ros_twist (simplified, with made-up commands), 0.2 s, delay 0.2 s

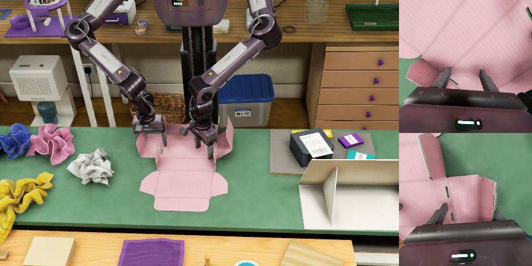R 446 -139 16, 1 7 -100, 0 -100 -7, 87. L 481 62 15, 0 0 -100, -77 -64 0, 68. Base. Camera 1764 204 1203, -76 -9 -65, -8 100 -5

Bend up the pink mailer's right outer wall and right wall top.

right_twist: {linear: {x: 0.003, y: 0.005, z: 0.032}, angular: {x: 0.00, y: 0.00, z: 0.00}}
right_gripper: {position: 0.086}
left_twist: {linear: {x: 0.001, y: -0.002, z: 0.000}, angular: {x: 0.00, y: 0.00, z: 0.00}}
left_gripper: {position: 0.068}
cmd_vel: {linear: {x: 0.000, y: 0.000}, angular: {z: 0.00}}
